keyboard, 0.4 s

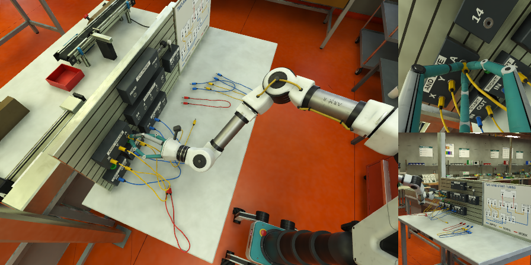R -245 684 358, -93 13 36, 12 99 -5, 7, tips 0 -9 198, 9 6 198, -9 6 198. Base. Camera 899, 2 87 49, 100 -2 0

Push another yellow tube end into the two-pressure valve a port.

> a13 r1 w5 z18 thumb 0 11 -5 index -12 -9 -8 middle 12 -8 -8
